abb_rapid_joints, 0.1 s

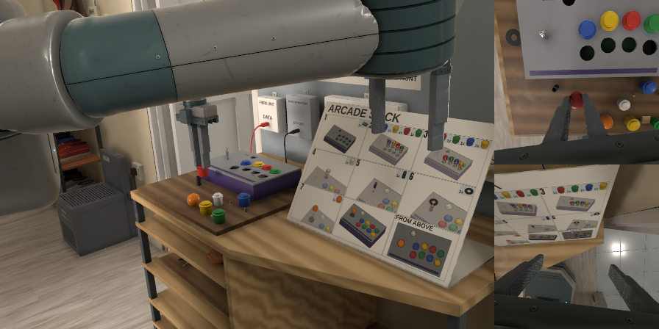R joints 95 33 -84 85 -87 99 -127, 677 -202 272, 0 0 -100, 0 -100 0, 128. L joints 86 69 -99 115 83 -78 66, 507 415 95, 1 0 -100, 34 -94 0, 23. Torso joints 727. Base. Camera 125 -826 496, 37 88 -31, 91 -41 -8
T_ROB_R: MoveAbsJ [94.8,33.2,-83.5,85.3,-86.9,99.3,-127.4], vmax, fine, tool0;
T_ROB_R: g_MoveTo 128.0;
T_ROB_L: MoveAbsJ [86.2,69.5,-99.4,115.1,82.6,-78.4,66.5], vmax, fine, tool0;
T_ROB_L: g_MoveTo 22.7;
Set_torso [726.7];
Set_base [0.0,0.0,0.0];

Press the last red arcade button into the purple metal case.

T_ROB_R: MoveAbsJ [94.7,33.1,-83.6,85.1,-86.9,99.3,-127.6], vmax, fine, tool0;
T_ROB_L: MoveAbsJ [89.4,64.4,-97.9,106.5,86.9,-81.8,62.3], vmax, fine, tool0;
T_ROB_L: g_MoveTo 0.0;
Set_base [-0.2,0.0,0.0];
